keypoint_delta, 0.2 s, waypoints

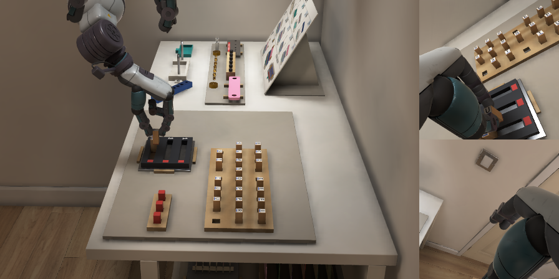R -133 246 900, 0 100 0, 98 0 -21, 119, tips 21 -14 152, 30 130 154, 6 130 155. L -139 669 1383, 1 100 2, -100 1 -6, 0, tips 21 -44 153, 24 -75 154, 9 -55 80. Camera 768, 0 45 89, 100 1 0

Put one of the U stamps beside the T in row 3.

R500500500501500500501500499i500500500m500500500 L492517515503500501495500500t501491497i501508498m500500500
